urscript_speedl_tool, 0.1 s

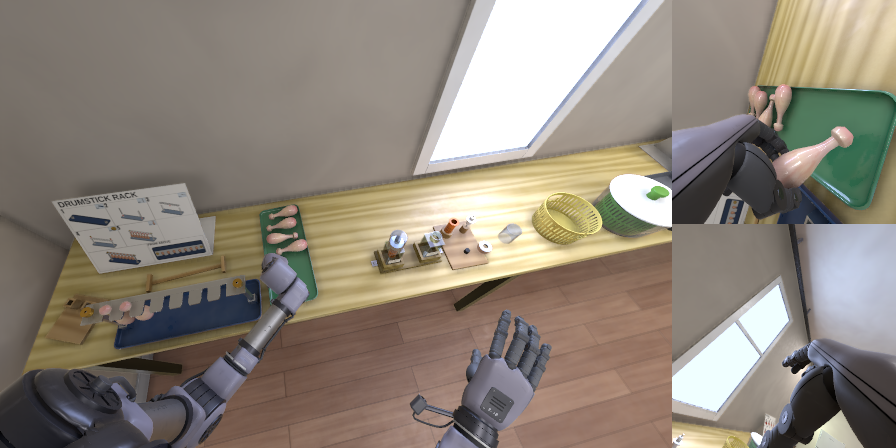R 296 524 78, 53 45 71, 25 -89 38, 96, tips 15 -12 123, 26 105 124, 5 106 125, -16 106 122, -40 102 103. L -216 837 314, -46 87 -16, -12 -24 -96, 38, tips 15 -20 124, 23 -74 125, 5 -72 125, -12 -42 56, -28 -39 52. Base. Camera 938, 0 84 54, 100 0 0

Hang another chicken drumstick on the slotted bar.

speedl(in_tool([0.000, 0.000, 0.000, 0.00, 0.00, 0.00]), a=5) # right
rq_move(0) # right
set_thumb([0.000, 0.000, 0.000]) # right
set_index([0.000, 0.000, 0.000]) # right
set_middle([0.000, 0.000, 0.000]) # right
set_ring([0.000, 0.000, 0.000]) # right
set_little([0.000, 0.000, 0.000]) # right
speedl(in_tool([0.049, 0.161, 0.050, -0.36, -0.77, 0.96]), a=5) # left
rq_move(193) # left
set_thumb([0.000, 0.000, 0.000]) # left
set_index([0.000, 0.000, 0.000]) # left
set_middle([0.000, 0.000, 0.000]) # left
set_ring([0.000, 0.000, 0.000]) # left
set_little([0.000, 0.000, 0.000]) # left
set_base([0.000, 0.000, 0.00])
